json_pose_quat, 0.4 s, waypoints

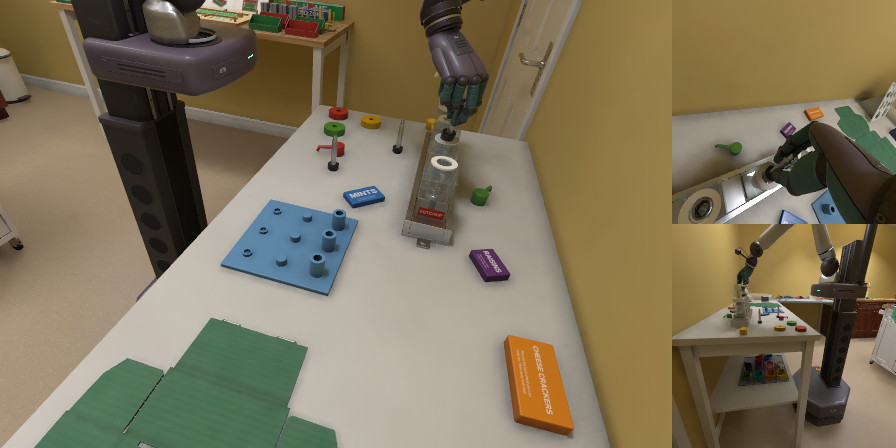R 627 -37 1044, 6 12 -99, 67 -74 -5, 5, tips 15 35 124, 23 55 125, 6 55 126, -10 41 60, -22 40 55. Base. Camera 582 -708 1289, -18 76 -63, 96 28 7
{"arm": {"position": [0.627, -0.037, 1.044], "rotation": [0.047, -0.932, -0.356, -0.049], "gripper": 0.005, "thumb": [0.015, 0.035, 0.124], "index": [0.023, 0.055, 0.125], "middle": [0.006, 0.055, 0.126], "ring": [-0.010, 0.041, 0.060], "little": [-0.022, 0.040, 0.055]}, "base": [0.000, 0.000, 0.000]}

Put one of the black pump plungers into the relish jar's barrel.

{"arm": {"position": [0.627, -0.038, 1.041], "rotation": [0.042, -0.932, -0.356, -0.051], "gripper": 0.000, "thumb": [0.015, 0.041, 0.123], "index": [0.023, 0.054, 0.125], "middle": [0.006, 0.051, 0.124], "ring": [-0.010, 0.042, 0.060], "little": [-0.021, 0.041, 0.054]}}
